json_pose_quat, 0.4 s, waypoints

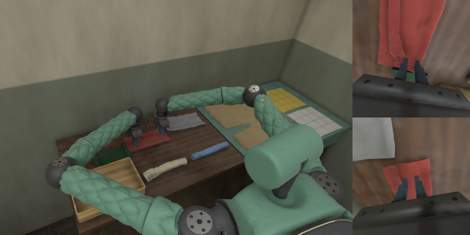R 865 99 44, 1 0 -100, -99 -15 -1, 19. L 822 275 43, 1 1 -100, -99 -14 -1, 19. Camera -224 486 1073, 72 -32 -62, -35 -93 7
{"right": {"position": [0.865, 0.099, 0.044], "rotation": [0.003, -0.758, 0.653, -0.001], "gripper": 0.019}, "left": {"position": [0.822, 0.275, 0.043], "rotation": [0.005, -0.756, 0.655, 0.000], "gripper": 0.019}}

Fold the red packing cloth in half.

{"right": {"position": [0.875, 0.101, 0.028], "rotation": [0.007, -0.758, 0.652, -0.005]}, "left": {"position": [0.813, 0.276, 0.028], "rotation": [0.008, -0.755, 0.655, -0.003], "gripper": 0.016}}
